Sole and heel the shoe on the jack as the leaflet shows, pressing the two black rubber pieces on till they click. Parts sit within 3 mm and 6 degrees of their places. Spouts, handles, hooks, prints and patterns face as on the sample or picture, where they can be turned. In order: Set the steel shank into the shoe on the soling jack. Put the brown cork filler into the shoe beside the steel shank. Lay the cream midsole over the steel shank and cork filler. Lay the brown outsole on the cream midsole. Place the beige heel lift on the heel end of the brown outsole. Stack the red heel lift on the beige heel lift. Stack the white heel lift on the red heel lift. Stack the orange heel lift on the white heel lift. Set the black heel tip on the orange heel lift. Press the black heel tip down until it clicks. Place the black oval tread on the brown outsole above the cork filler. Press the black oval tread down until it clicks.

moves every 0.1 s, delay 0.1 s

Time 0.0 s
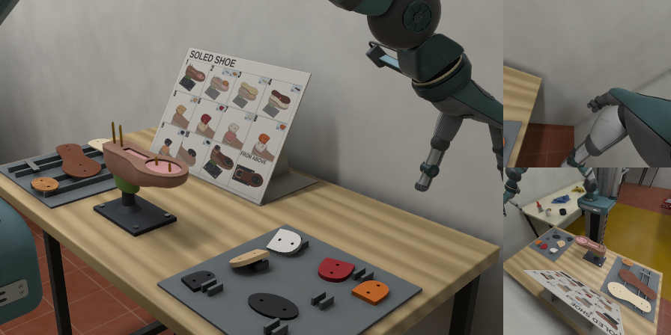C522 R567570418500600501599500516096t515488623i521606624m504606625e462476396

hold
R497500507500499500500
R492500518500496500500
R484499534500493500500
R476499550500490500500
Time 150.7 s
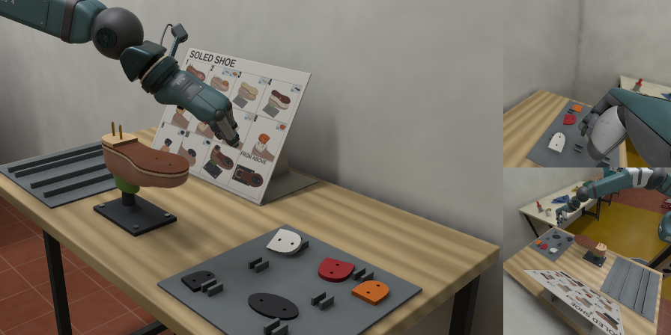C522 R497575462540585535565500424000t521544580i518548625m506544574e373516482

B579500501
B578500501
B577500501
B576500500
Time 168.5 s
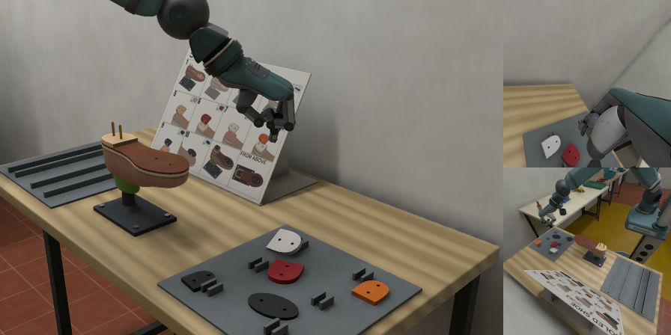C522 R507574472509598517597495476000t522544580i517547624m506543575e393490467

hold
hold
hold
hold
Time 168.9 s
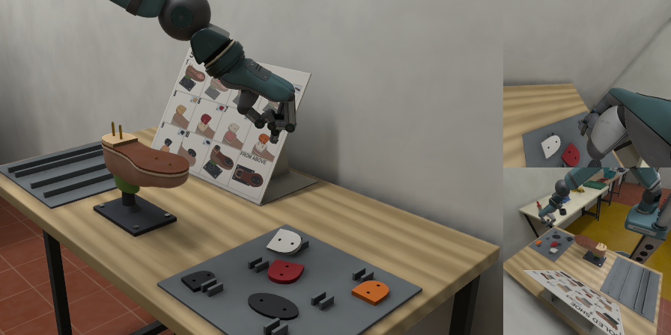C522 R508574472509598517597496476000t522544580i517547624m506543575e393490466

hold
R499510496497497500500
R498521491493493500500
R497534485490490501500
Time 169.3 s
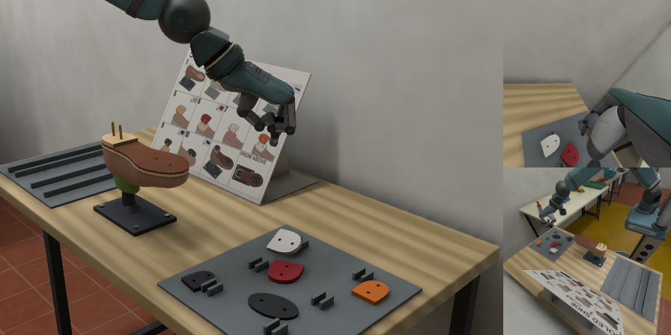C522 R508578470508599513598495481000t522544580i517547624m506543575e394492466

R496540482488488501500
R495544481486486501500
R495545481486485501500
R495546481486486501500
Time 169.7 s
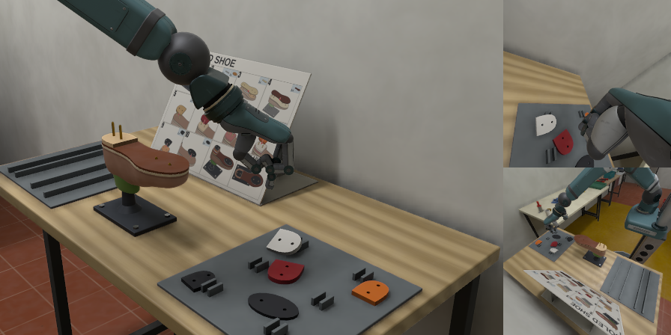C522 R506595462505600496600495500000t522544580i517547624m506543575e399498464

R494545481486486502500
R494544482487486502500
R495541483488487501500
R496533487492491500500
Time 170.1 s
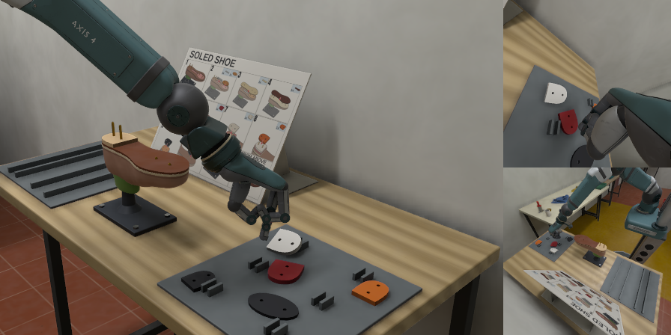C522 R504614454506597478598499520000t522544580i517547624m506543575e404507461

R498522493496495500500
R499510498
hold
R499500500500500500500
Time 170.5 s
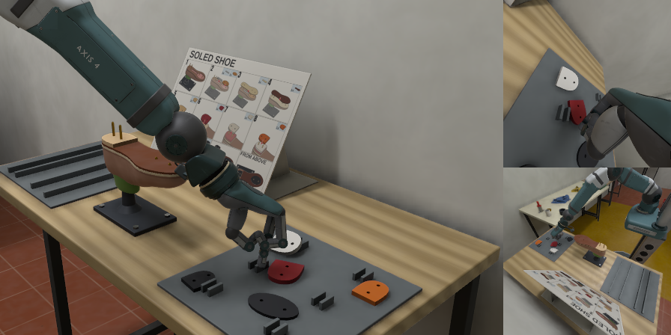C522 R503619452507597475597500524000t522544580i517547624m506543575e406511460

hold
R500501500
R500503500
R500507500
R501510500
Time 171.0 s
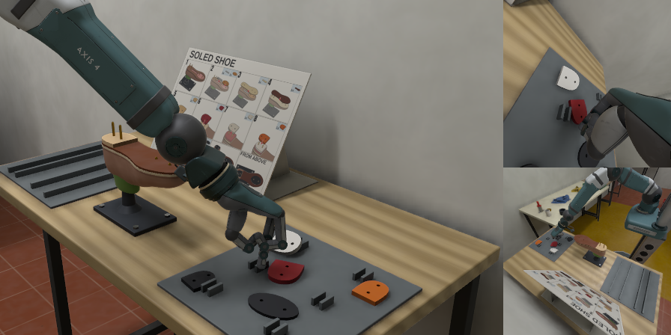C522 R503621452506597475597500524000t522544580i517547624m506543575e406511460

R502512500
R504511500
R507507500
R510504501
